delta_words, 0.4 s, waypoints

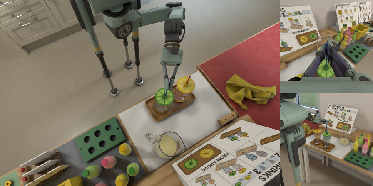R 111 603 273, -9 35 -93, -100 0 9, 4. Base. Camera 905, -1 93 37, 100 1 0

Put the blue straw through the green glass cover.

R down 63 tipaway 0 close 4 B500500500
